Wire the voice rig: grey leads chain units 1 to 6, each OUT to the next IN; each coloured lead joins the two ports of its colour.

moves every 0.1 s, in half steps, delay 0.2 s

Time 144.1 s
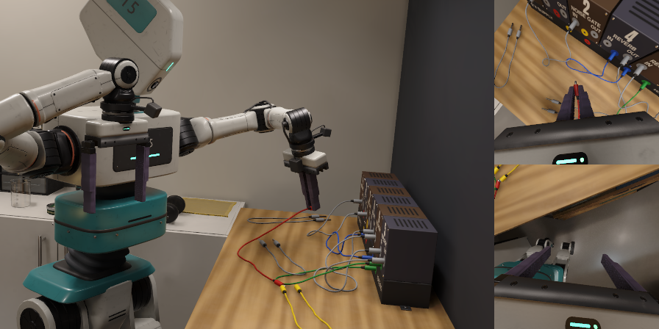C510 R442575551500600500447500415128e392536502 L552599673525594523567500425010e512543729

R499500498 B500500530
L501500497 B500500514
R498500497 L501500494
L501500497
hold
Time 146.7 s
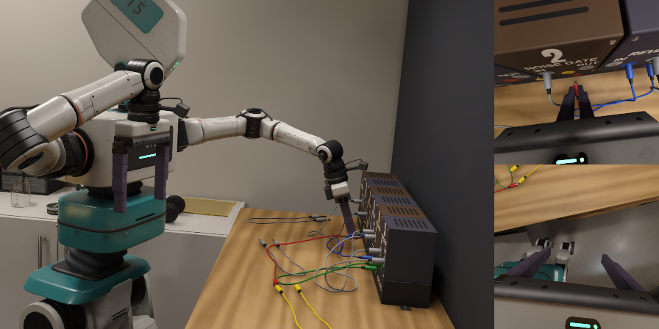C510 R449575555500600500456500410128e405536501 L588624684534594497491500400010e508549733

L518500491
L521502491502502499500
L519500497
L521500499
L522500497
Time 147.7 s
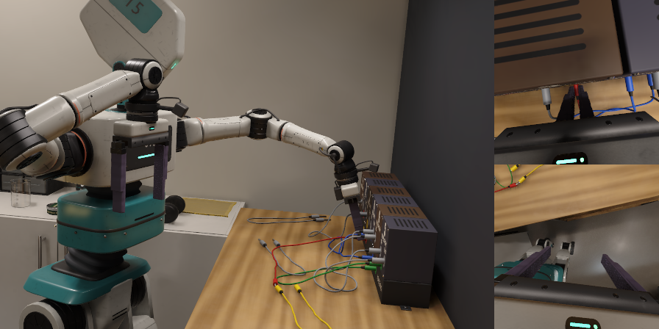C510 R449575555500600500456500410128e405536501 L594624682531595497489501401010e513549726

L512500500
L498500501
L496500501
hold
hold
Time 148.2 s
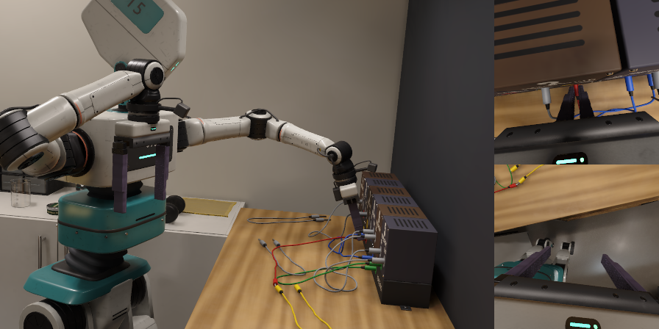C510 R450575555500600500456500410128e405536501 L594625682534594497489501401010e511549729

L497500499498500501512
hold
L496500501500500500500
hold
L497496499
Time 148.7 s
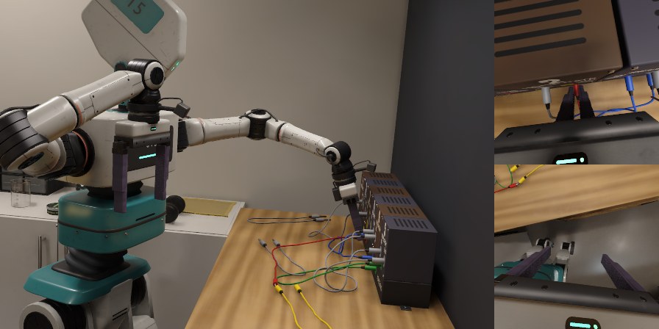C510 R449575555500600500456500410128e405536501 L594625683534594496489500401022e511549729

L494484502500498500500
L485464503500496500500
L471434502500494500500
L458412498500488500500e478476521
L447416484501464502500e492468503
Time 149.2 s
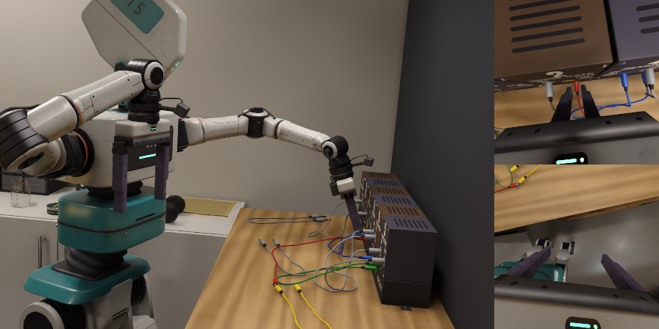C510 R449575555500600500456500410128e405536501 L590616683535594497492500400022e508547732

L442434469499436503500e510464479
L449462455501420502500
L456488450501414502500
L461502447500412500500
L463506447500410500500
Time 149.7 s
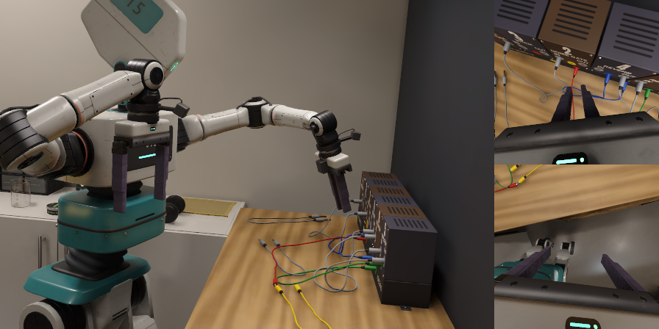C510 R449575555500600500456500410128e405536501 L576602674530594517548500413022e512539724

L463510447500410500500e536484412
L463510447500412500500e528488415
L464510449499412498500
L463510447499412498500
L463508447499412498500
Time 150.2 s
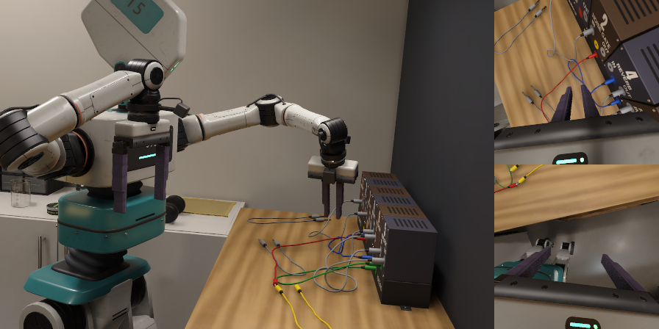C510 R449575554500600500456500410128e405536501 L565604660507594534598500479022e521535701

L463508447499412498500
L466510448497412499500
L466510448498412501500
L464510449500412500500e503506479
L463508447501412497500
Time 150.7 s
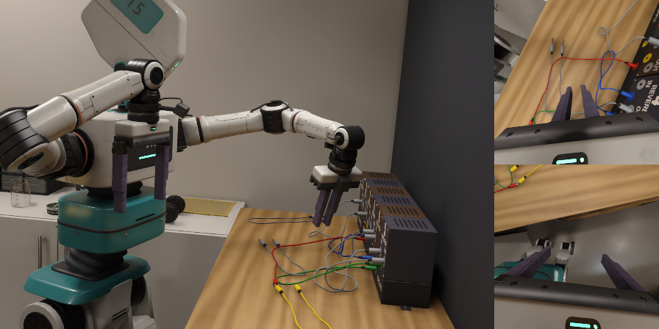C510 R449575555500600500456500410128e405536501 L555606645479594528580500559022e524539687

L463508447499412498500
L464510449500412500500
L464510449500410500500
L463510447499410498500
L463508447499412498500
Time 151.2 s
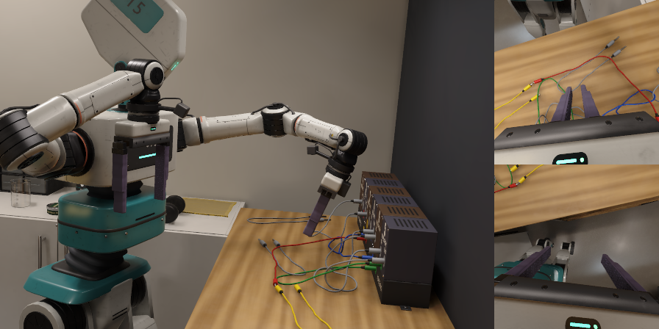C510 R449575555500600500456500410128e405536501 L545609631466594504509499600022e524540689

L464508449498412501500e491488542
L464508449498410501500
L465508446500410500500
L465508446500412500500
L464508449500412500500
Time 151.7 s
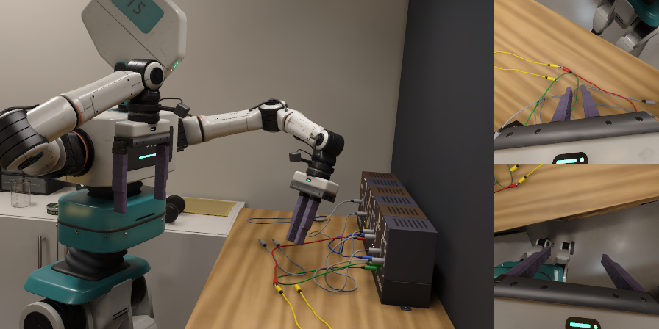C510 R449575555500600500456500410128e405536501 L535611616476594477431500572022e522537700

L467508452498416501500
L470506458498426501500e490458480
L476506468498446501500e489454472
L486504478501466502500e479432461
L497500492501484502500e479442468
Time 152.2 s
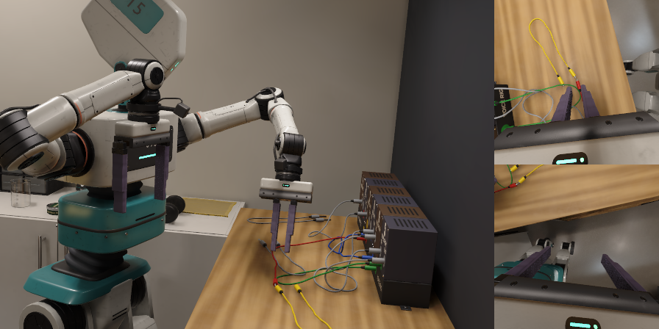C510 R449575554500600500456500410128e405536501 L526613604497594466401501510022e519527698

hold
hold
L500500500500500500500
hold
hold
